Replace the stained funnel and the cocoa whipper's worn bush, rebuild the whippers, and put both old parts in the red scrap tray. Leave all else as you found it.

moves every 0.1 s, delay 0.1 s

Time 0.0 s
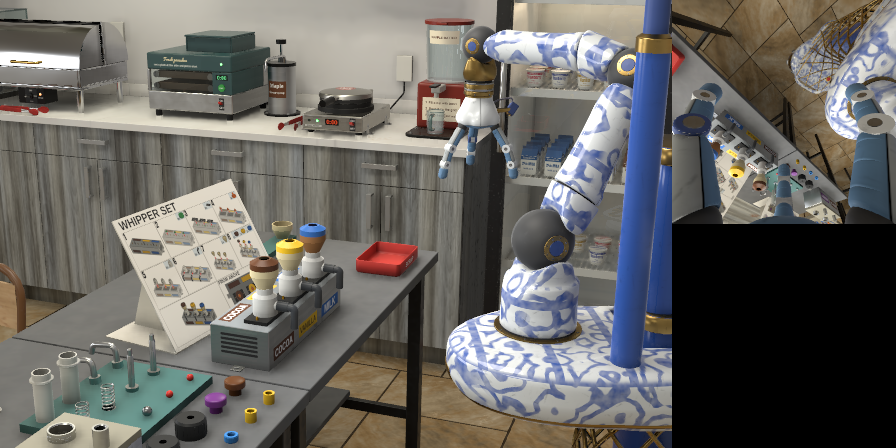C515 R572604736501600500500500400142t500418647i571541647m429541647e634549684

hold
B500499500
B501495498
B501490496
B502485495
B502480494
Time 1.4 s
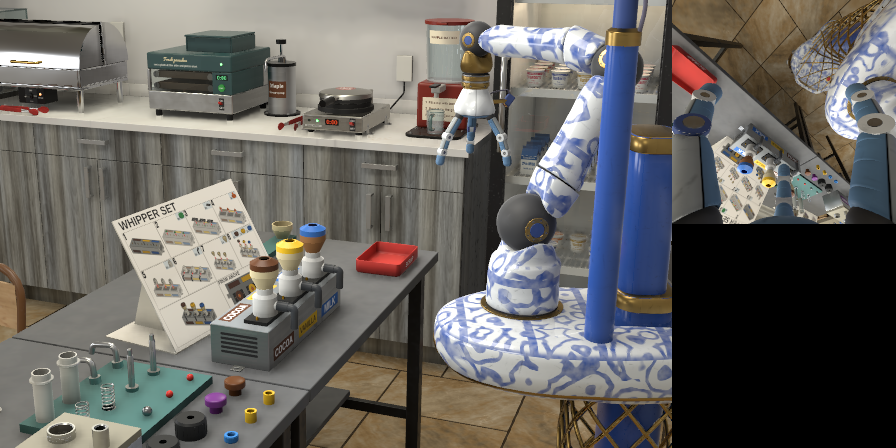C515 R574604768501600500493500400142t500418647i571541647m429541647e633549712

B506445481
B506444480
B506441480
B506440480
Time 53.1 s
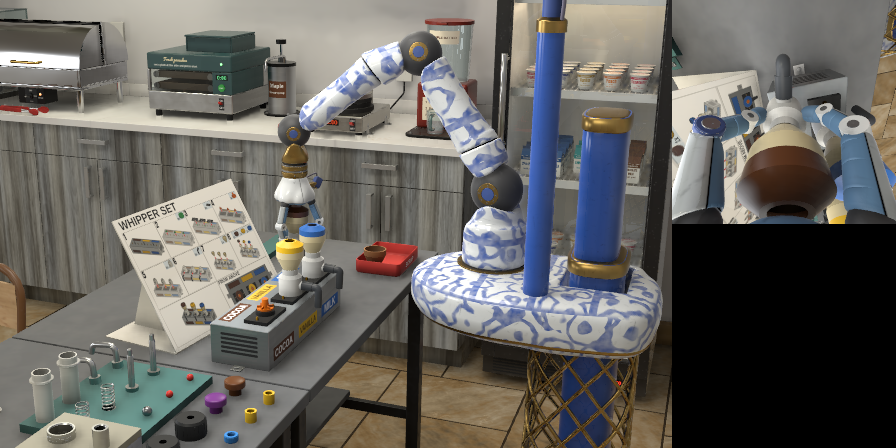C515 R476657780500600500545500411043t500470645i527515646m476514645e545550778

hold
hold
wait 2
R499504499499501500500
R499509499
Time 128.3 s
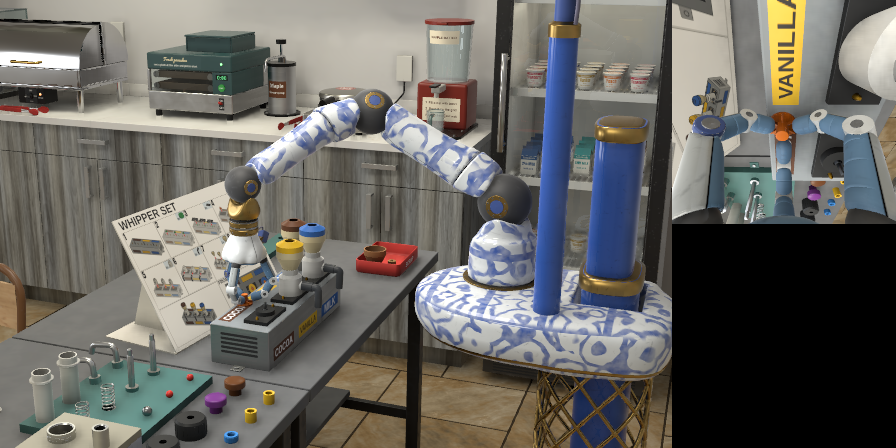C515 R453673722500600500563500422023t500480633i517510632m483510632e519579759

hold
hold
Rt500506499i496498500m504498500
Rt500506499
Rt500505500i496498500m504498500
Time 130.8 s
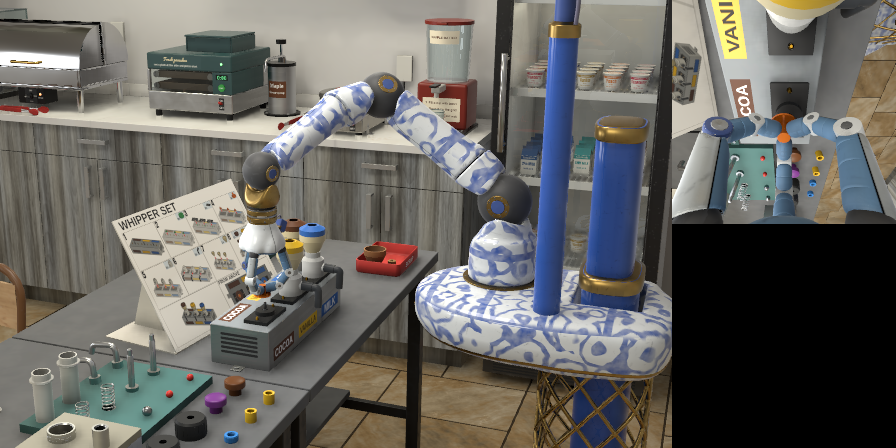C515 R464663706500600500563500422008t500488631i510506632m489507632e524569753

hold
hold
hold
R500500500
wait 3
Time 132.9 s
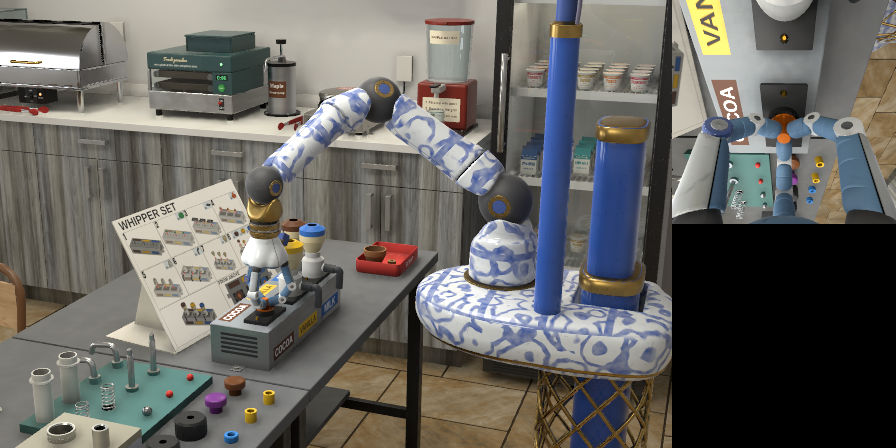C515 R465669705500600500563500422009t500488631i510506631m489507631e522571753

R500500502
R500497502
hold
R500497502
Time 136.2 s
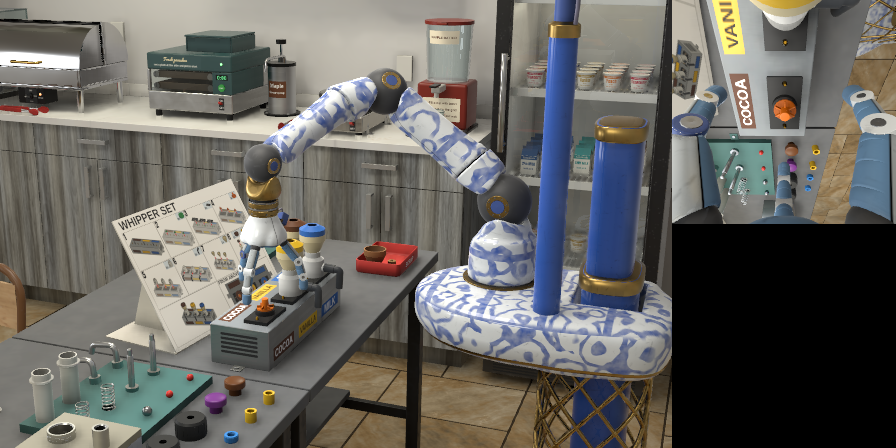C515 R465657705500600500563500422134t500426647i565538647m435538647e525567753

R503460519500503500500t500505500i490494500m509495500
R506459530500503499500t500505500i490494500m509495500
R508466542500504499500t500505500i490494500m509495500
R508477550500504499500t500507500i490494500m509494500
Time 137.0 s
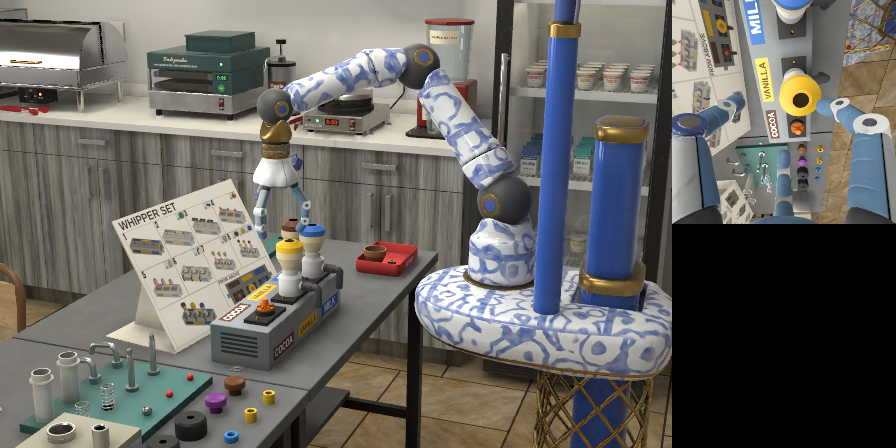C515 R469635734499600500554500416086t500444647i542524647m457524647e544555764

R510501557501504499500t500497500
R509501556501504500500t500507498i486492497m515492497
R508502554501504500500t500502500i499500500m501499500
R508503550501504500500t500504500
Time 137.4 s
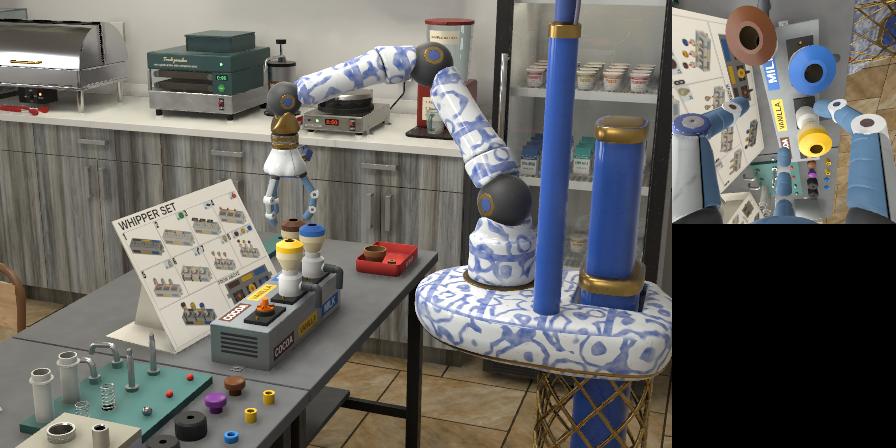C515 R473635758500600500549500413076t500449647i537522646m463522647e552555772

R507504541t500502500
R506505532500502500500t500502500
R504505522
R502505512i501500500
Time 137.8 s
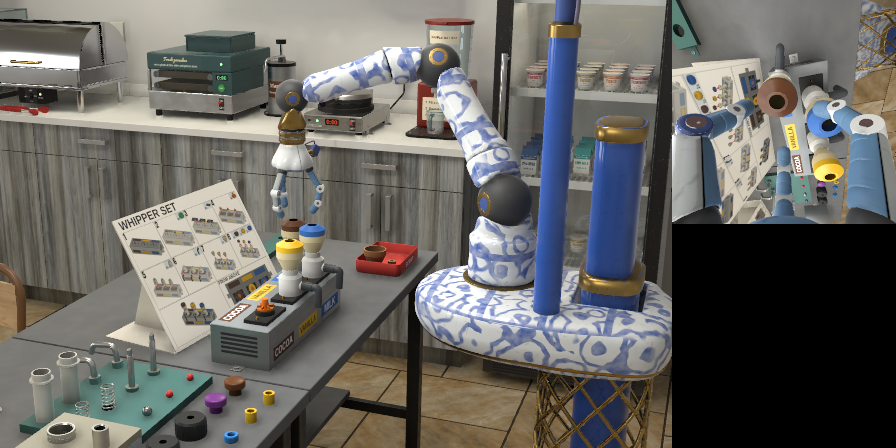C515 R475637776500600500546500411075t500454647i539523647m461522647e556557778

R501503504
R500502501
hold
hold
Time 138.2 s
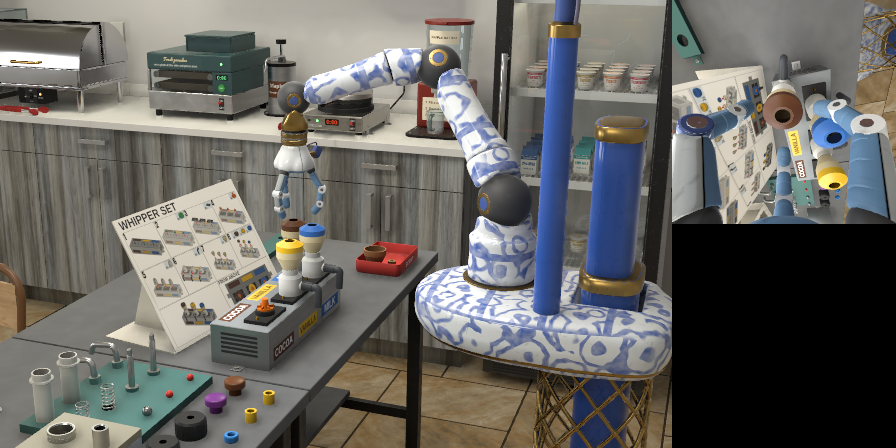C515 R476639779500600500545500411075t500454647i539523647m461522647e556558779

hold
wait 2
R499504500500501500500
R498511500
R498521500
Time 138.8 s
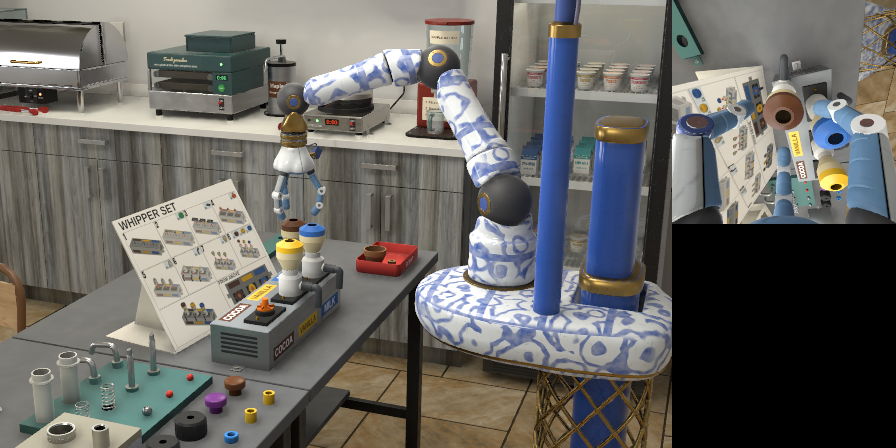C515 R476640779500600500544500410075t500454647i540523647m461522647e556558779

R499529501
R500536501e492513510
R500540500e491515511
R500537500e491513509
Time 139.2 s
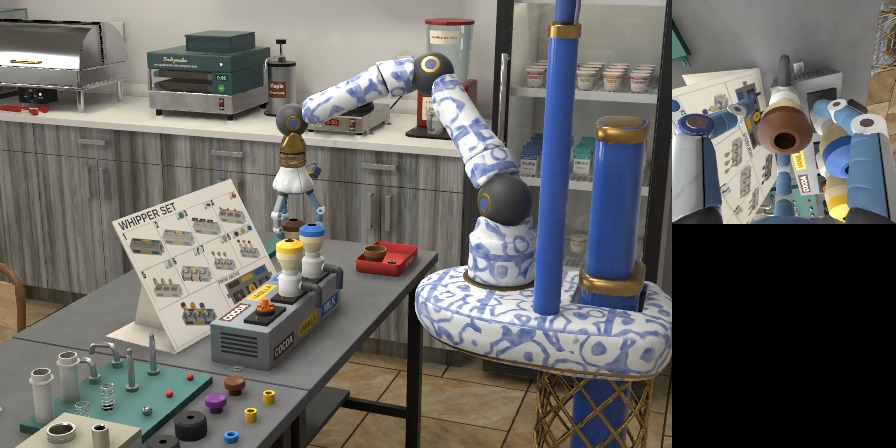C515 R475653779500600500544500410075t500454647i540523647m461522647e553562782

R500529500e492510506
R501520500e495507504
R500512500e497505503
R500505500
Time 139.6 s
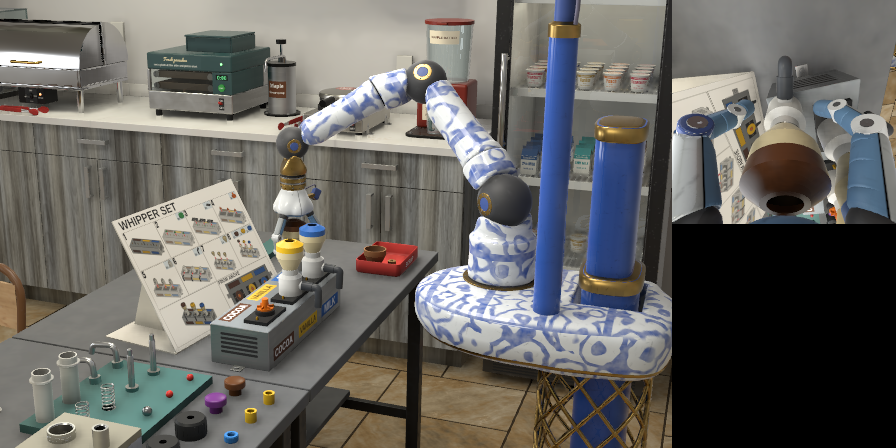C515 R475665779500600500544500410075t500454647i540523647m461522647e549567785

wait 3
R500500500
hold
hold
Rt500506500i495497500m505497500
Rt500511500i490494500m510494500
Rt500512500i490494500m511494500
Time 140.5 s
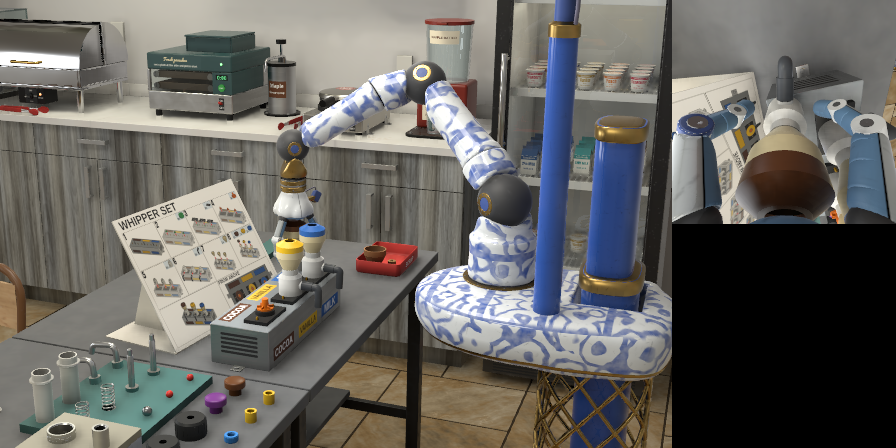C515 R475665779500600500544500410073t500455647i539522647m462522647e549567785

Rt500511500i490494500m510494500
Rt500510497i489493496m512493496
Rt500502500i498499500m502499500
Rt500505499i494497498m507497498
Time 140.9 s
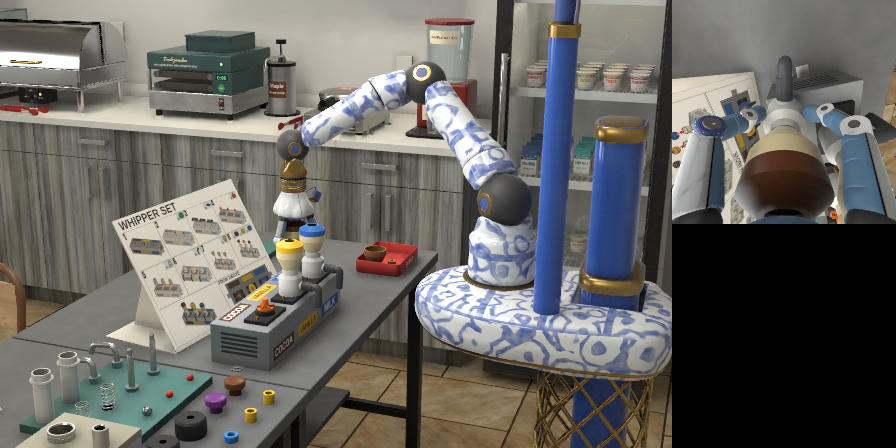C515 R475665779500600500544500410047t500469647i528516647m473515647e549567785

Rt500514495i482491493m518490493
Rt500524490i470483485m530483484
Rt500526488i467481482m532482481
R501498500t500523490i469483484m530484483
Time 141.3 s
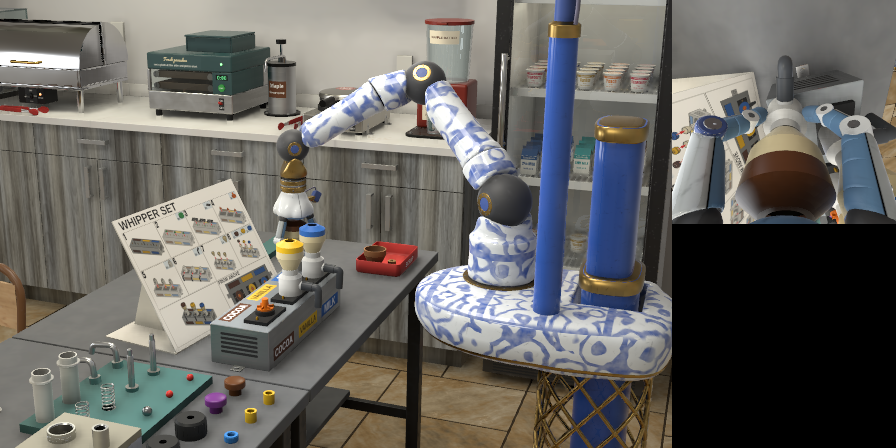C515 R475665779500600500544500410044t500471646i527516646m475514646e549567785

R500496500t500521491i472484486m528486485
R500491500500501500500t500519493i474485488m526487487
R500485500500503500500t500518493i475486489m525488488
R500479500500506500500t500517493i476487489m524488488
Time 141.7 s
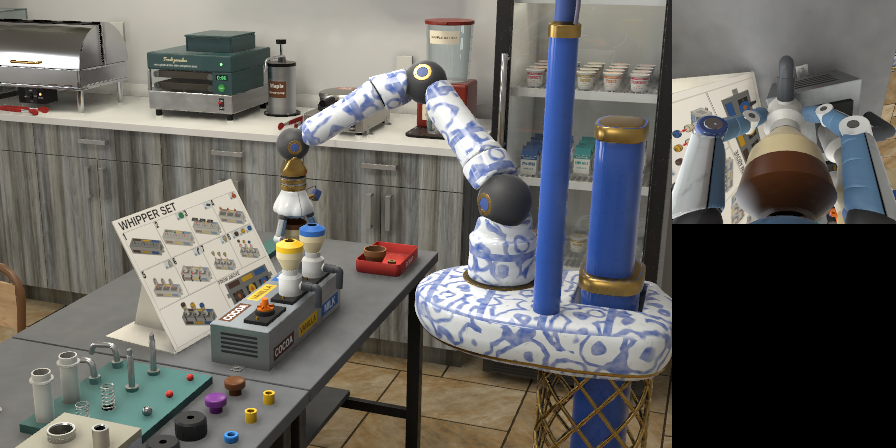C515 R475664779500600500544500410043t500471646i527515646m475514646e550566785

R500474499500509500500t500516494i477487490m523489490
R500469498500511500500i477488490m522489490
R500465497500513499500i478488490
R500462496500513499500t500515494
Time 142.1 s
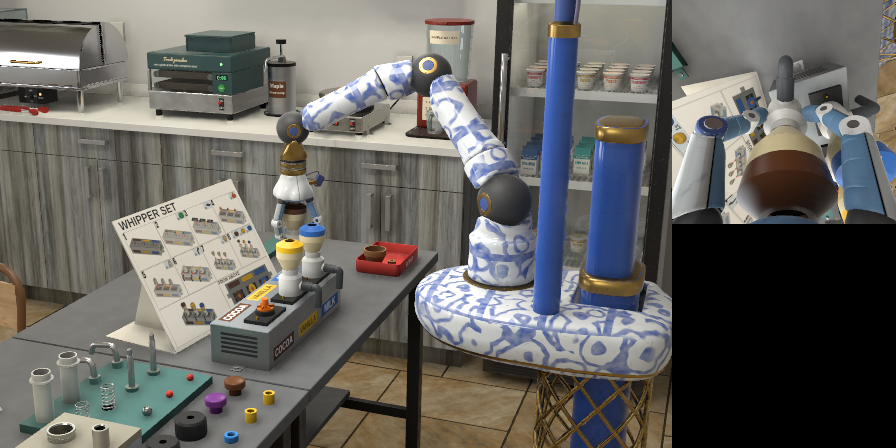C515 R475653779500600500533500406044t500471646i528516646m475514646e552561781

R499463494500513500500m521490490
R499463492500513500500i478488491
R499465490500513500500
R498465487500514500500i477488490m522490490
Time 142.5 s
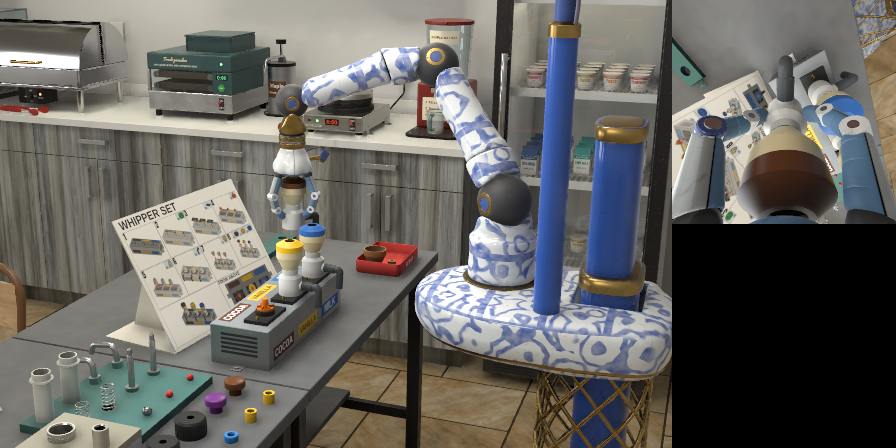C515 R475638777500600501514501401044t500471646i528516646m475514646e555555775

R497466483499514500500
R497470479499513499500
R496474475500513499500
R496481470500513500500e496496487
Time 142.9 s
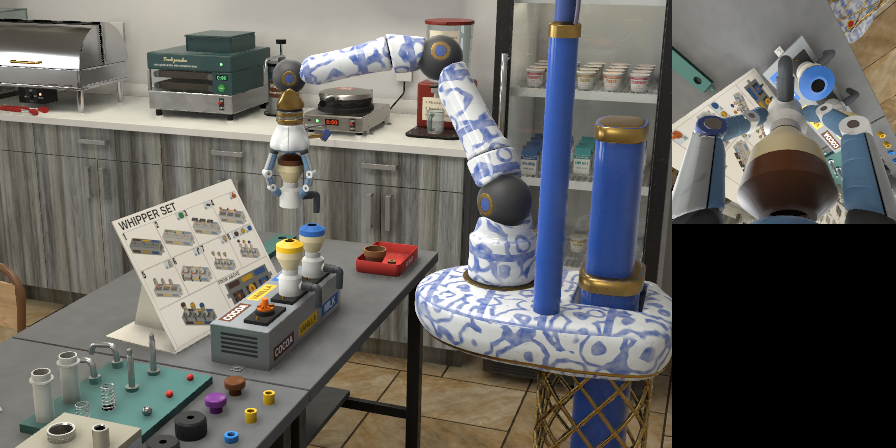C515 R474624770500600500494500400044t500471646i528516646m475515646e555551768

R495487466500513500500e495496488
R494494465499513500500
R494500464499513500500
R495504463500513500500
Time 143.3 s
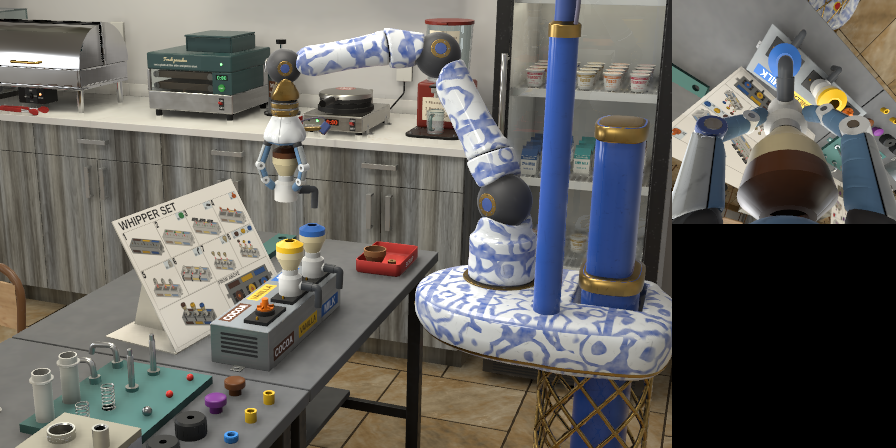C515 R472618757500600501475501403044t500471646i528516646m475515646e553549762

R495505464500513500500
R494506464499513500500
R494506464499514500500
R494506464499513500500
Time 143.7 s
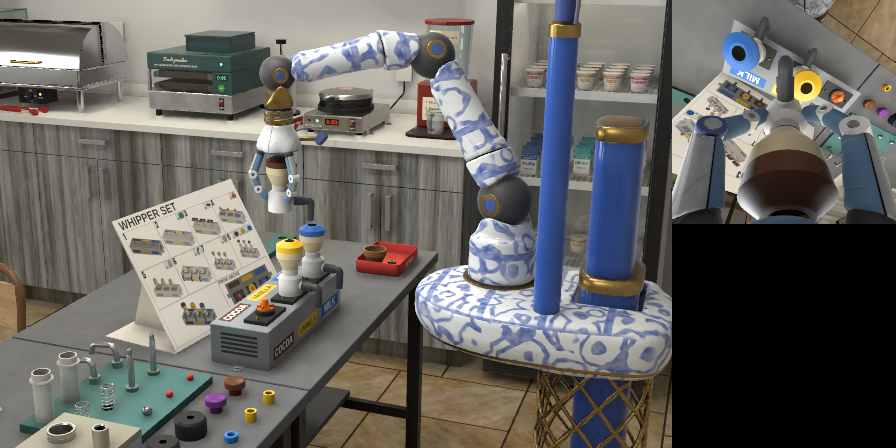C515 R470620741501600501457501410044t500471646i528516646m475515646e549549757

R495507464500513501500
R495509465500513501500
R495511465499513500500
R495514467499513500500
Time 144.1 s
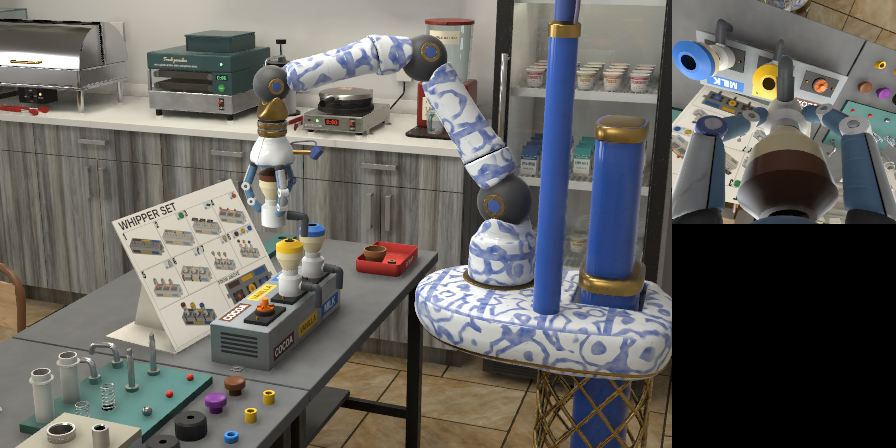C515 R468624726500600501440501420044t500471646i528516646m475515646e545550751

R495517469499513500500
R496521471500512501500
R496526474500512501500
R497529479499508500500
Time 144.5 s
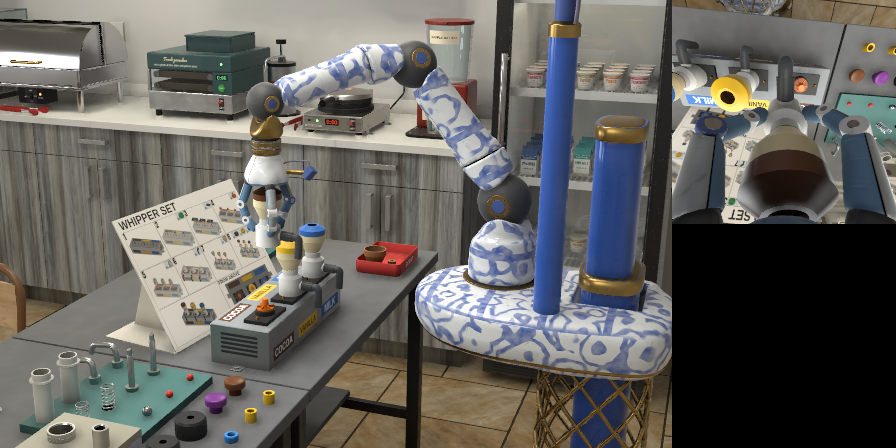C515 R466633711500600501425501434044t500471646i528516646m475515646e537553744

R497530485499504500500e486511499
R498529490
R499526494t500515495i477489490m522491491
R500522497
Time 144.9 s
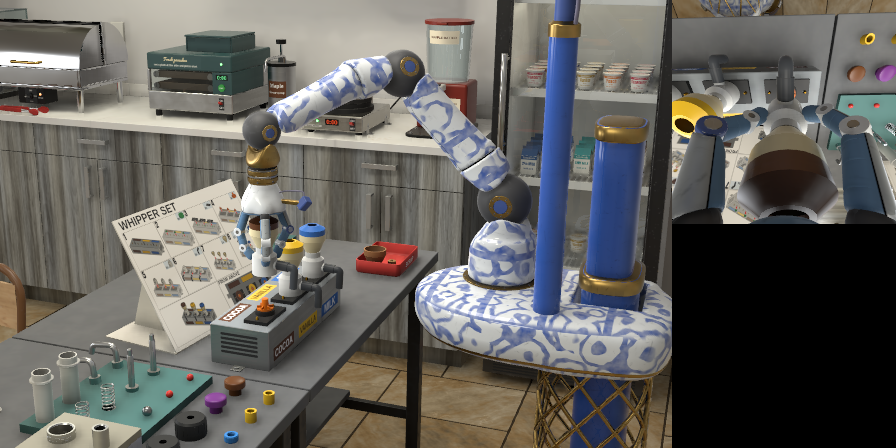C515 R465644706501600500421501439044t500471646i528516646m475515646e533557743

R500517499
R500512499
R500507500t500513495i479489491m520491491
R500504500i480490492m520492492
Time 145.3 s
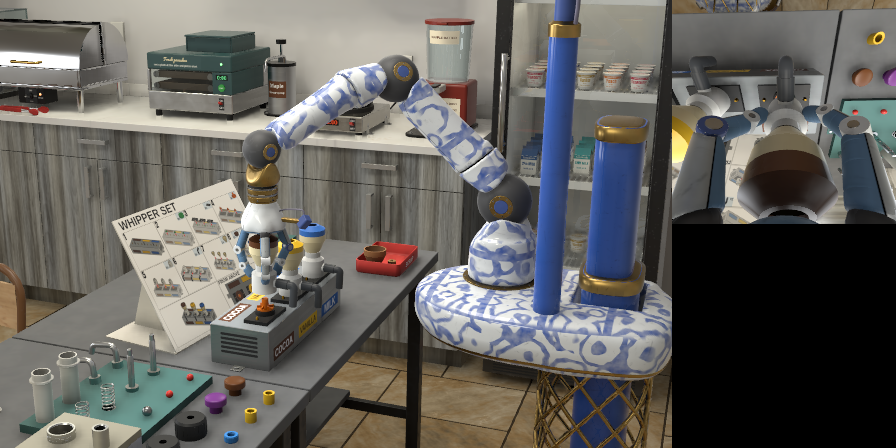C515 R465652705501600500421501439044t500472646i528516646m475515646e530559743

Rt500512496m519493492
hold
Ri481491492
hold
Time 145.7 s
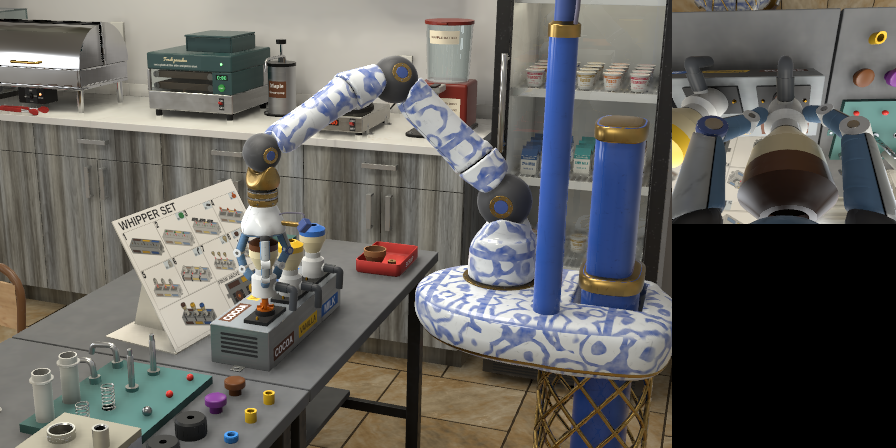C515 R465653705500600500421501439044t500471646i528516646m475515646e530559743

Rt501511496
Ri480490492
hold
Rt501512496i479490491m519491492
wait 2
R501503501500499500500
R501506503
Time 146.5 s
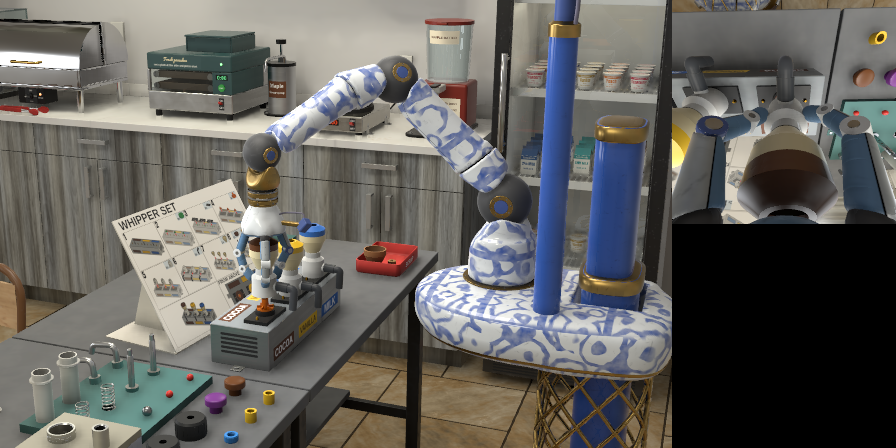C515 R465653705500600500421501439044t500471646i528516646m475515646e530559743

R501509503
R500510501500499501500
R500510500
R500510500
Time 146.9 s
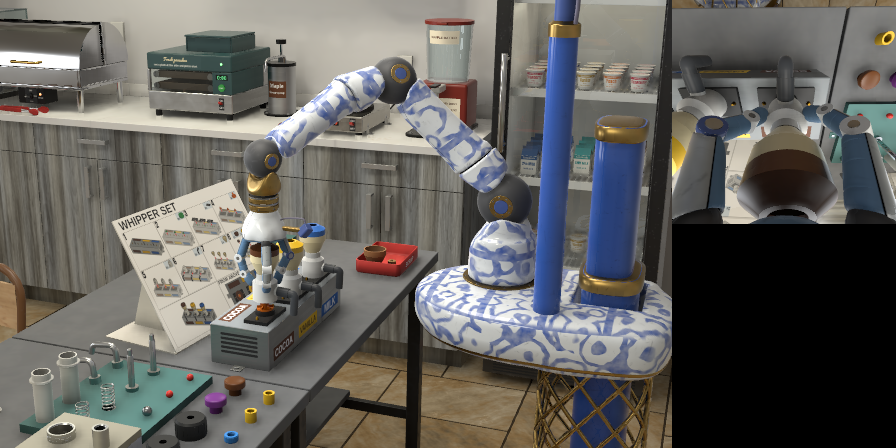C515 R465657705500600500422500437044t500471646i528516646m475515646e529560744

R500511500
R500511500
R500509500
R500507501
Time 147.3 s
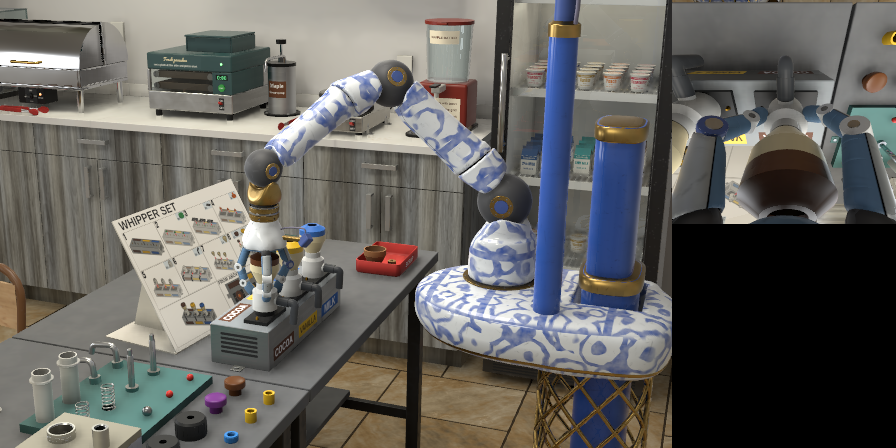C515 R465661705500600500422500437044t500471646i528516646m475515646e527562744

R500506501
R500506501t501511496i479491492m518492493
R500507501
R500509501t501512496i478490492m520491492
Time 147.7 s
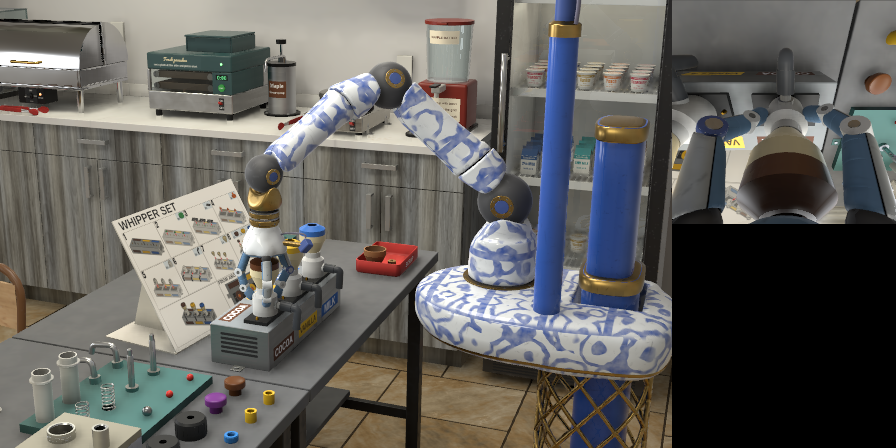C515 R465663705500600500422500437044t500472646i528516646m475515646e527562744

R500510501t501513496i477489491m521490491
R500510501t500515494i478487491m521487490
hold
Rt500516494i477486490m521487490
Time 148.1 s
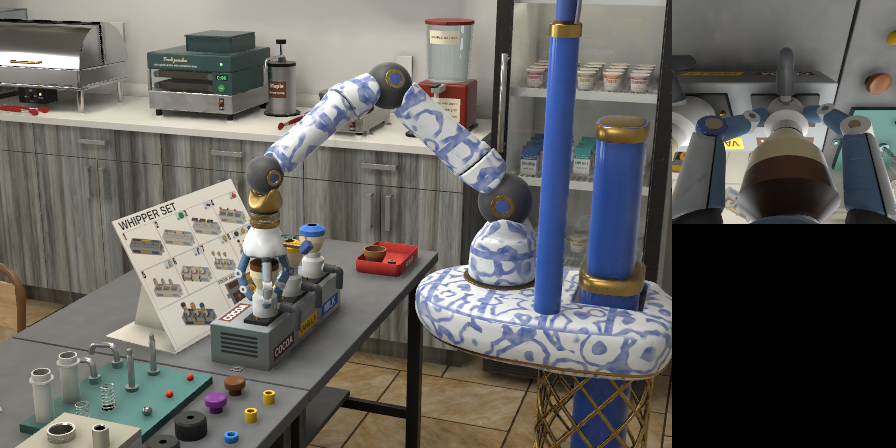C515 R465664705499600500422499437043t500472645i528516646m476515646e526563744

R500506501t500518493i474485489m523486488
R500502501t500520492i472484487m526485487
R500499501m526484486
R501496501
R501496501i472485487
R501496501t500519492m525485487
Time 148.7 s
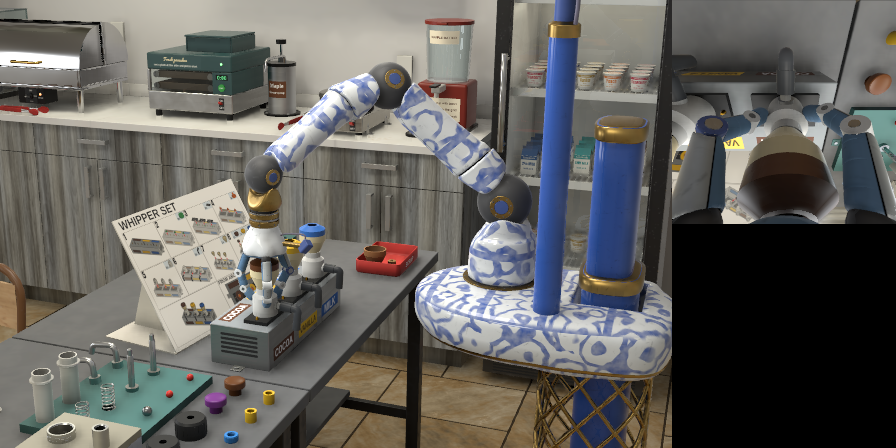C515 R465664705500600500422500437043t500472646i528515646m476515646e527563744

Rt500518493i473486488m524486488
Rt500517493i474486488m523486488
Ri475486489m522486489
Rt500516493i476486489m522487489
Rt500512496i482490493m517490493
Rt500504499i493496498m506496498
R500496501t500499500i500501500m499500500
R500495501t500499500i501500500m499500500
R500495501t500498500i501500500m499501500
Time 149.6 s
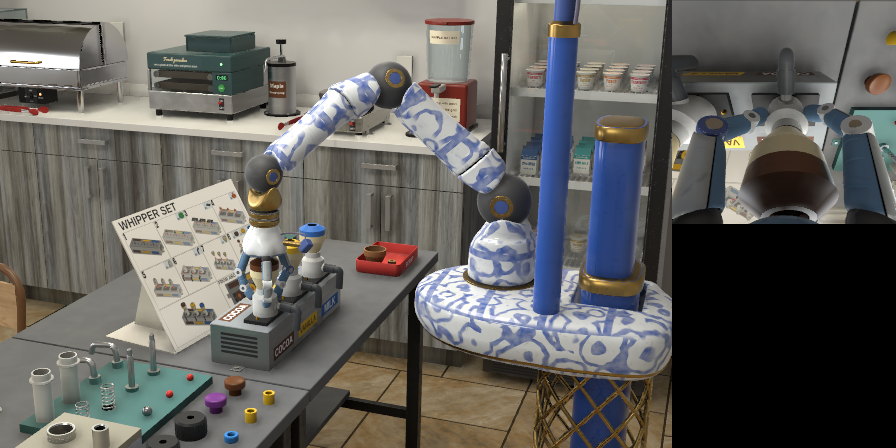C515 R465663705500600500422500437046t500471646i530517647m474516647e527562743

R500492501t500498500i501500500m498501500
R500486500t500494500i504503500m495503500
R501474500t500488500i509506500m490506500
R501462500t500487500i509506500m489506500
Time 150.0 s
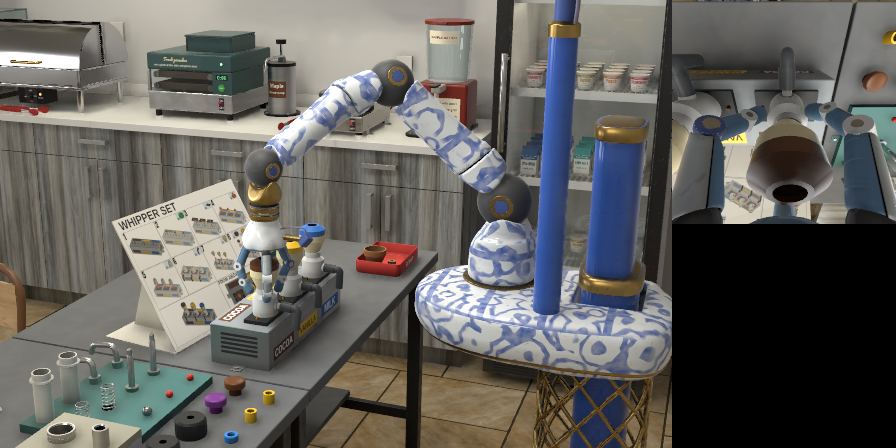C515 R465660706500600500422500437052t500468646i532518647m472517647e528561743

R501453500500501499500i505503500e514489502
R502452500500502499500t500495500m495502500
R510463501500507499500
R520478501500513500500
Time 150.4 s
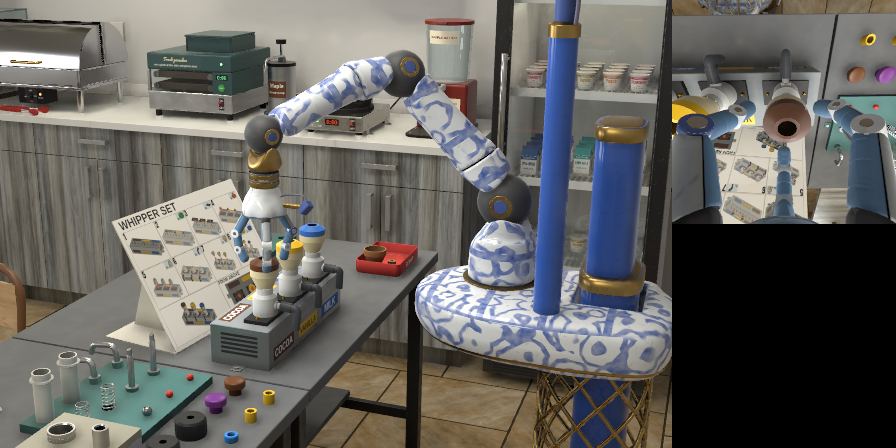C515 R465642706500600500421500438074t500455646i540523647m461522647e534556744

R530491501500517500500
R536501502500519499500
R537512502500520499500
R534520503499519499500
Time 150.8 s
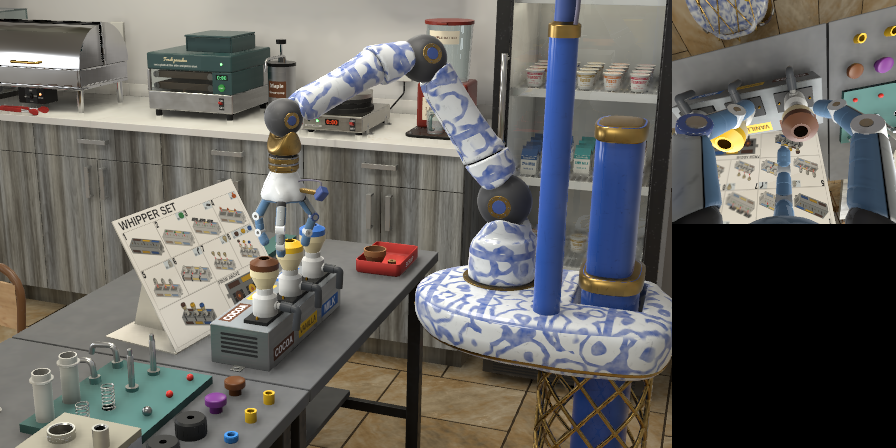C515 R476636706500600500409500458075t500454646i540523647m460523647e546548742

R528530502499518500500
R521539501500515500500
R514546501500508499500
R508548500
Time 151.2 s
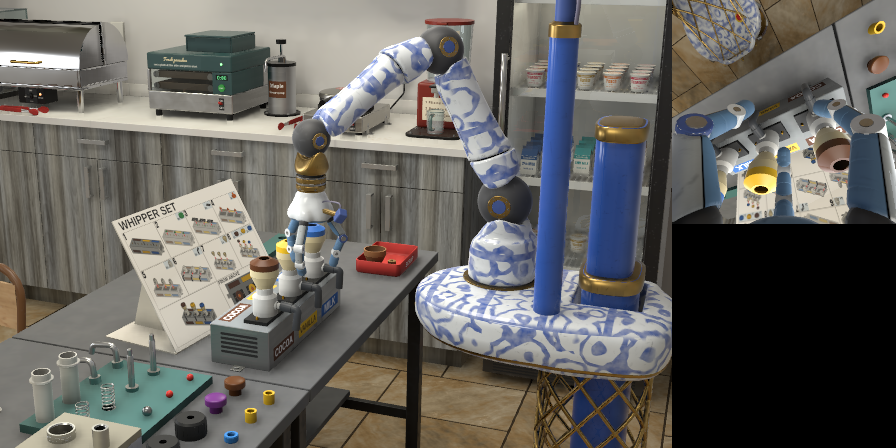C515 R488649707499600500402499482075t500454646i540523647m460523647e551544740

R504544500
R501535500
R500523500
R501514500
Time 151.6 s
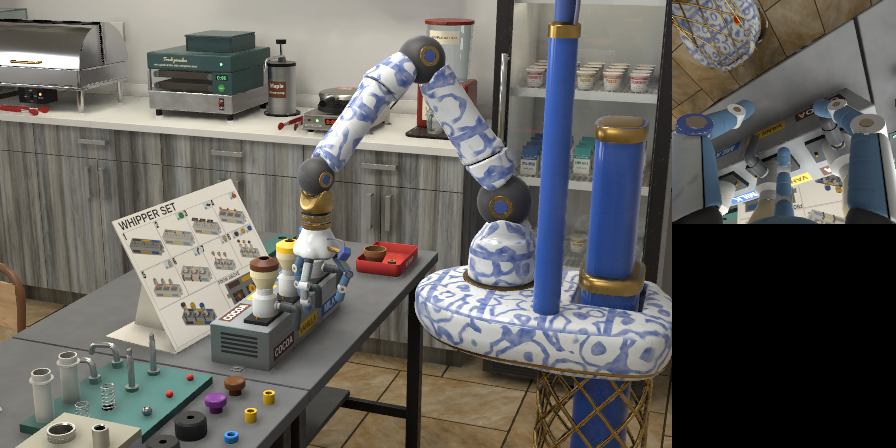C515 R491667707501600500401501484076t500454646i540523647m460523647e542549740

R500507500
hold
hold
hold
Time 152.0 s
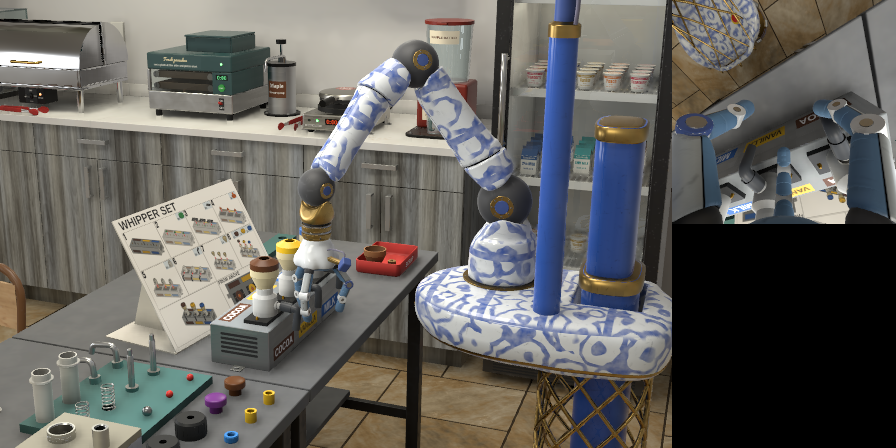C515 R491671707500600500401500484076t500454646i540523647m460523647e540551740

hold
R500499501500501500500
R498498501
R496497501500501501500
R496497502
R496498502
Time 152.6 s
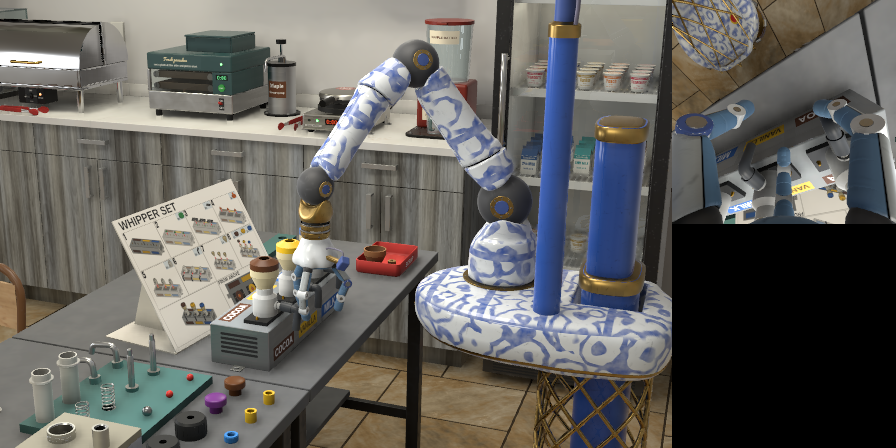C515 R490670708500600500401500485076t500454646i540523647m460523647e540551740

R496498502
R496498502
R496497502i500501500
R497498501
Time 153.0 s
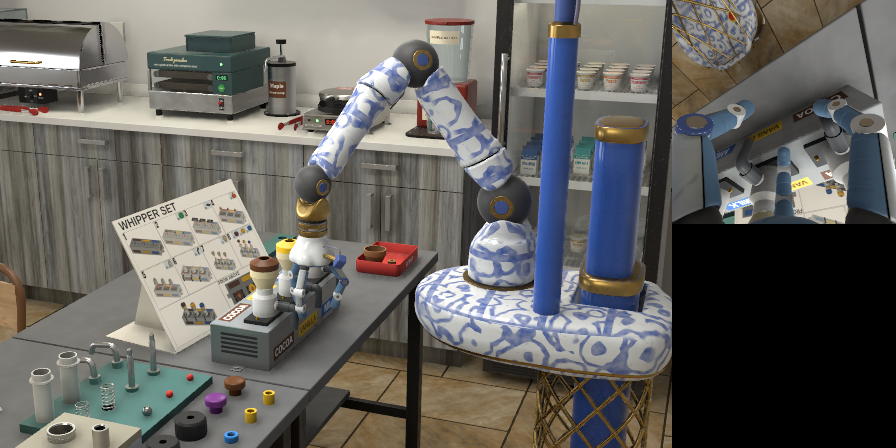C515 R488669708499600500401499485076t500454646i540522647m460523647e540551740

R498499501
hold
hold
hold
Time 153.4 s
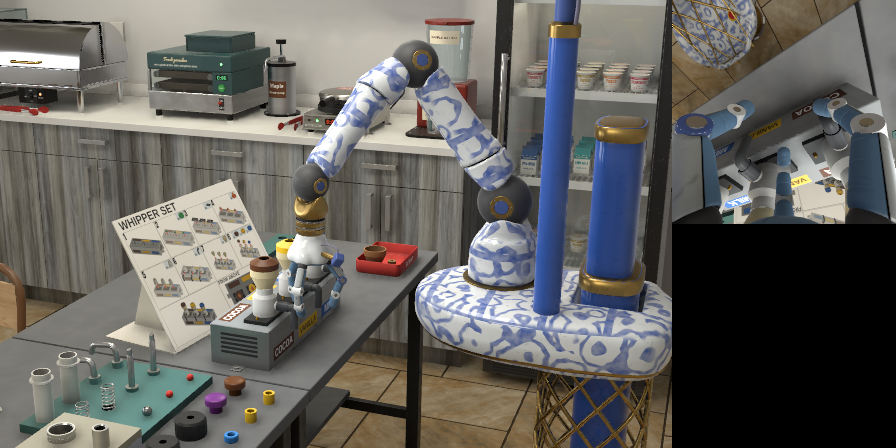C515 R487669709499600500401499485076t500454646i540522647m460523647e540551741

R501495500t500495501i504505500m495503500
R503489499t500489500i510509499m490506500
R505478498t500489500i512511499m490506500e514491502
R508468497i509507499
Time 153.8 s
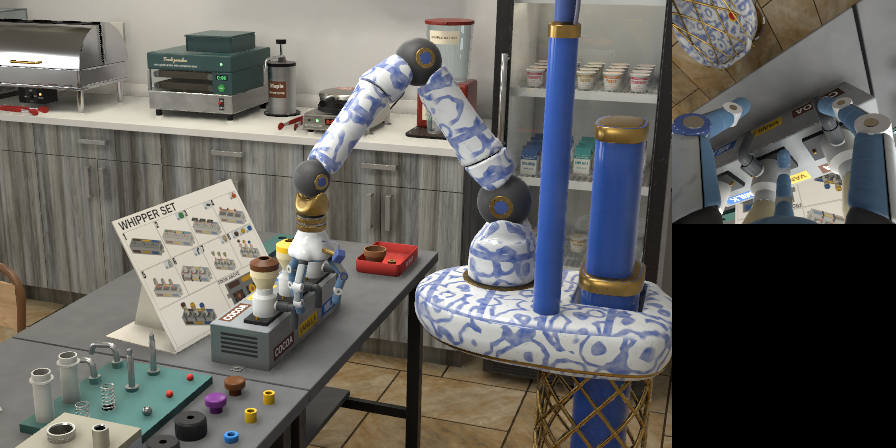C515 R488665708499600500401499485091t500446647i546527647m454526647e541550740

R510458496i503501500
R511452495i499498501
R511451495
R511455496
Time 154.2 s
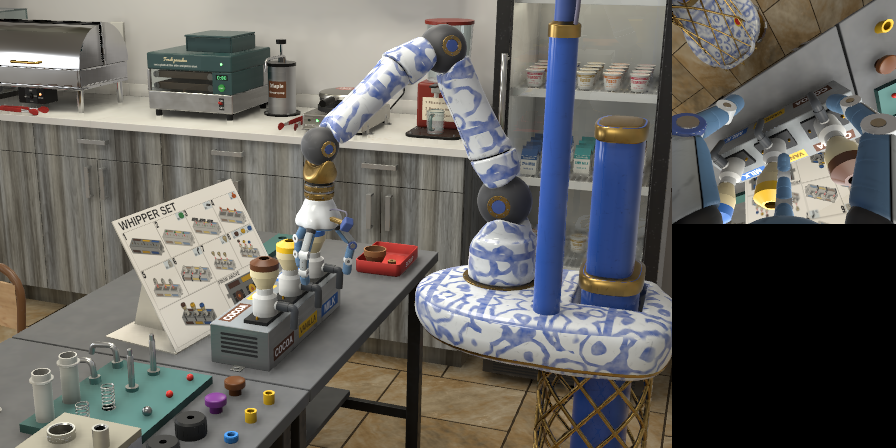C515 R492647707499600500401499485101t500442647i551530647m450529647e553543739

R509462496i499499500
R507470496
R504480498
R503488499
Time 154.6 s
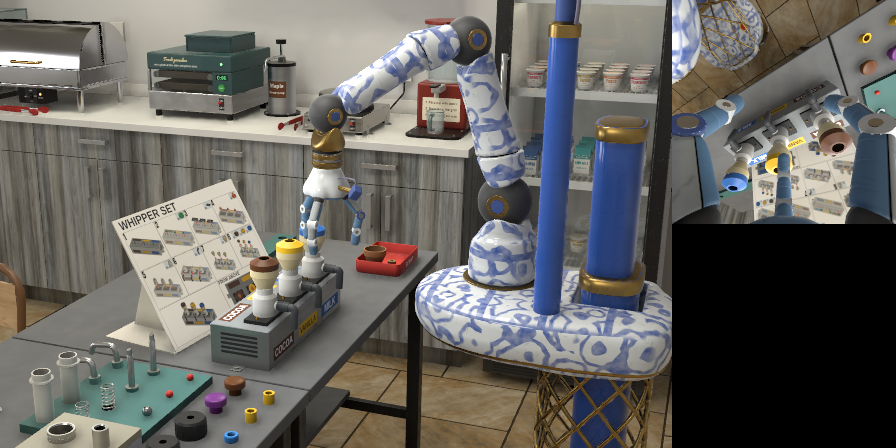C515 R495633705499600500401499485100t500442647i550529647m450529647e565539736

R502494500
hold
hold
hold
